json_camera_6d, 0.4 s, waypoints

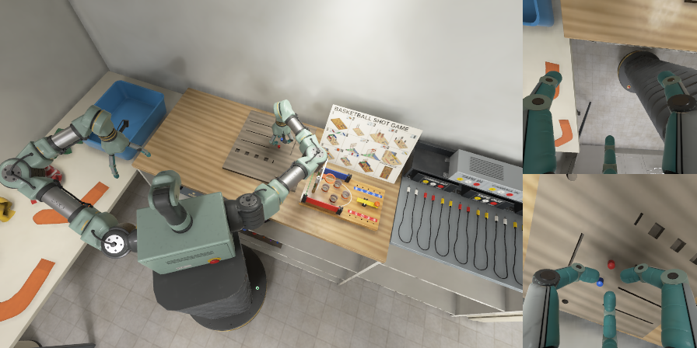R 98 -174 1464, 0 49 87, -93 -31 18, 33, tips 0 -25 133, 21 12 132, -22 12 133. L -540 -63 1121, 0 49 87, 97 -20 11, 142, tips 0 82 147, 71 -41 147, -71 -41 147. Base. Camera 1277, 0 -49 -87
{"right": {"position": [0.098, -0.174, 1.464], "rotation": [-0.358, 0.815, -0.456, -0.934, -0.311, 0.179], "gripper": 0.033, "thumb": [0.000, -0.025, 0.133], "index": [0.021, 0.012, 0.132], "middle": [-0.022, 0.012, 0.133]}, "left": {"position": [-0.540, -0.063, 1.121], "rotation": [-0.232, -0.849, 0.474, 0.973, -0.204, 0.111], "gripper": 0.142, "thumb": [0.000, 0.082, 0.147], "index": [0.071, -0.041, 0.147], "middle": [-0.071, -0.041, 0.147]}, "base": [0.000, 0.000, 0.000]}

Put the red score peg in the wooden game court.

{"right": {"position": [0.095, -0.157, 1.496], "rotation": [-0.358, 0.816, -0.454, -0.934, -0.313, 0.174], "gripper": 0.033, "thumb": [0.000, -0.024, 0.133], "index": [0.021, 0.012, 0.132], "middle": [-0.022, 0.012, 0.133]}, "left": {"position": [-0.539, -0.063, 1.120], "rotation": [-0.232, -0.849, 0.475, 0.973, -0.204, 0.111], "gripper": 0.142, "thumb": [0.000, 0.082, 0.147], "index": [0.071, -0.041, 0.147], "middle": [-0.071, -0.041, 0.147]}, "base": [0.000, 0.000, 0.000]}
